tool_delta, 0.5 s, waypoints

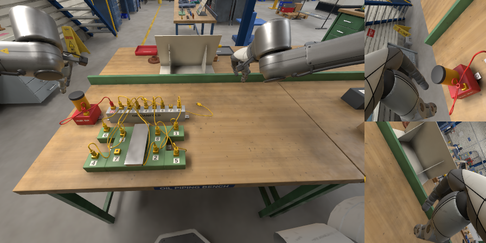R 239 299 550, 31 92 24, -35 -13 93, 16, tips 15 28 134, 17 73 135, 7 48 80, -11 44 71. L -424 285 453, -40 91 -12, 29 1 -96, 16, tips 15 -28 134, 16 -73 136, 7 -47 80, -11 -44 71. Base. Head -9 46. Camera 534, 0 72 69, 100 0 0

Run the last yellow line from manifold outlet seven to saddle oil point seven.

R529525519458493448501t500500500i500500500m500500500r500500500 L517472500504482504501t500500500i500500500m500500500r500500500 B500500500
